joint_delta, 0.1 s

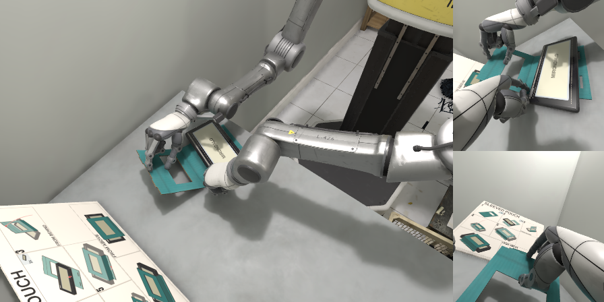R joints 14 10 -1 91 7 -22 18, 753 -292 96, 70 21 -68, 71 -15 69, 26, tips 14 21 134, 16 76 135, 7 49 68, -11 47 60. L joints 68 13 -82 71 65 -45 13, 659 -137 21, -5 10 -99, -45 88 11, 0, tips 27 -86 102, 31 -118 131, 6 -43 71, -11 -41 64. Torso joints 772. Base. Camera 848 131 725, -33 -42 -84, -68 72 -10

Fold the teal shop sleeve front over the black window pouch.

R473485500505488589477485t502524494i504476492m500500500r500499500 L503493496489506492497500t500500500i499503501m501500498r500500500 B500500500
